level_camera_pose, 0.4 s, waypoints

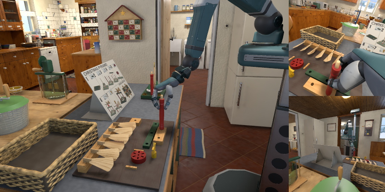R 66 335 798, -11 88 -46, -97 0 24, 15, tips 16 30 124, 24 59 125, 6 60 125. Base. Camera 479, -1 34 94, 100 3 0
R517584449489588454403500524015t500500500i500500500m500500500 B500500500

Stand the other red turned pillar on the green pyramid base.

R517579449489588454403500524001t501514496i498492498m500493497
